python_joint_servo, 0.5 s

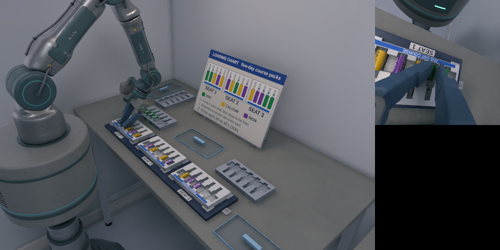R joints 5 43 120 19 49 -16, 369 28 40, -47 28 -84, 16 96 23, 13. Torso joints 252. Base. Camera -257 -972 718, 61 60 -52, 69 -72 -1
arm.servo_j([0.095, 0.756, 2.091, 0.325, 0.848, -0.276])
arm.gripper.move(0.013)
torso.move(0.252)
base.move(0.000, 0.000, 0.000)

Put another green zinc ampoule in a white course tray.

arm.servo_j([0.096, 0.708, 2.061, 0.305, 0.922, -0.245])
